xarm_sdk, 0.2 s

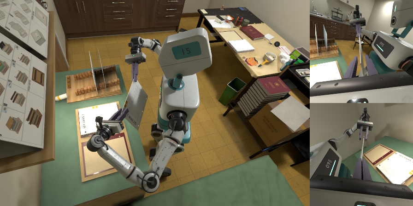R 322 -57 356, -7 89 -46, 88 -17 -45, 2. L 353 171 337, -32 -90 -30, -87 16 46, 30. Base. Camera 243 692 1151, -6 -59 -80, -99 -5 12
right.set_servo_cartesian([321.7, -57.3, 356.0, -135.3, -50.0, 42.1])
right.set_gripper_position(12)
left.set_servo_cartesian([353.4, 171.4, 336.5, 123.0, -57.1, -48.3])
left.set_gripper_position(198)
base.move(0.0, 0.0, 0.0)

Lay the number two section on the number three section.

right.set_servo_cartesian([321.5, -57.5, 356.5, -134.8, -50.2, 41.6])
right.set_gripper_position(0)
left.set_servo_cartesian([357.5, 183.9, 341.0, 123.0, -57.0, -48.3])
base.move(0.0, -0.1, 0.0)
